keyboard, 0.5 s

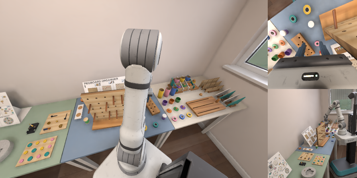R 86 573 488, 1 100 -2, -99 1 11, 48. Base. Head -51 42. Camera 790, 0 67 74, 100 0 0

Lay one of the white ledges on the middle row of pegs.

> a5 f19 w86 k2 q27 l3 z28 B -1 0 0.0
